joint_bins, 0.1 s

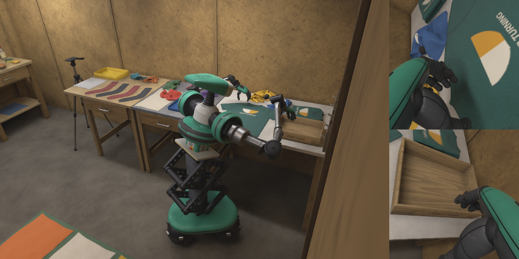R joints 65 74 -19 126 -106 95 -140, 480 -298 193, 0 0 -100, 100 0 0, 96, tips 15 -12 123, 21 106 124, 4 106 125, -13 107 122, -28 104 102. L joints 87 55 -61 81 88 -65 -39, 662 290 70, 18 14 -97, -58 81 1, 61, tips 15 -9 124, 21 -85 125, 4 -84 125, -12 -85 122, -27 -84 111. Torso joints 141. Base. Camera -853 -1352 1164, 44 72 -53, 83 -55 -5

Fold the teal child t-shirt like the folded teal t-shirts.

128 128 128 128 128 128 128 255 128 128 128 128 128 128 128 128 128 128 128 128 128 128 128 129 124 129 117 131 124 113 162 128 128 128 128 128 128 128 128 128 128 128 128 128 128 128 128 128 128 128
